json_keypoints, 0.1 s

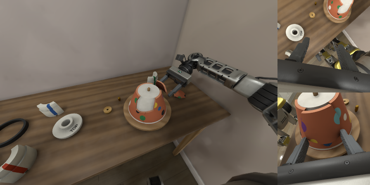R 443 -198 115, -35 81 -47, 92 40 0, 72. L 256 222 400, 31 -43 -85, -66 -74 14, 63. Base. Head -10 44. Camera 121 -14 430, 71 -13 -69, -17 -98 0
{"right": {"points": [484.5, -294.8, 171.3, 400.6, -215.8, 114.5, 484.8, -179.5, 114.7]}, "left": {"points": [218.9, 274.0, 502.0, 228.3, 191.3, 406.1, 283.4, 252.4, 394.7]}, "base": [0.0, 0.0, 0.000], "head": [-0.175, 0.768]}

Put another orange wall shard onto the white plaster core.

{"right": {"points": [481.2, -283.1, 164.1, 398.3, -203.5, 108.2, 479.2, -168.4, 107.7]}, "left": {"points": [218.9, 274.0, 502.0, 228.2, 191.3, 406.1, 283.4, 252.4, 394.7]}, "base": [0.1, 0.1, 0.000], "head": [-0.175, 0.767]}
